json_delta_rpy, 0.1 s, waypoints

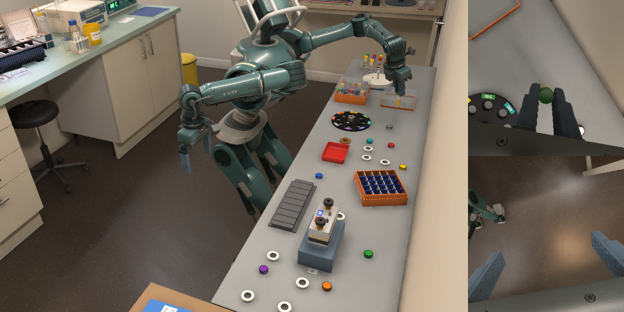R 57 -590 192, 0 0 -100, 0 -100 0, 110. L 529 173 164, 21 23 -95, 72 -70 -1, 17. Base. Camera 682 -1494 915, -40 73 -55, 89 45 -5

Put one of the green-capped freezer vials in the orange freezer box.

{"right": {"position": {"x": -0.1, "y": 0.2, "z": 0.1}}, "left": {"position": {"x": 11.0, "y": -33.1, "z": 0.2}, "rotation": {"roll": -0.2, "pitch": -0.5, "yaw": -0.5}, "grip": 0.11}, "base": {"forward": -0.2, "left": 0.1, "turn_left": 0.0}}
